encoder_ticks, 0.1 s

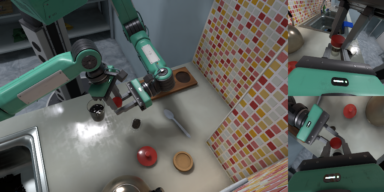R joints 47 47 -51 123 -125 93 -140, 542 -205 178, 33 12 -94, 33 -94 -1, 37. L joints 40 -6 -38 65 -88 82 -76, 543 -207 141, -43 -86 -27, -90 45 1, 29. Torso joints 736. Base. Camera 809 -491 755, -28 51 -81, 83 56 7
2588,2584,1473,3445,626,3104,459,37,2498,1975,1618,2788,1043,2985,1179,29,736,0,0,2048

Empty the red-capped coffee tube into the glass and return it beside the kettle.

2581,2582,1464,3436,617,3101,456,1,2500,1973,1622,2796,1051,2987,1182,1,736,0,0,2048
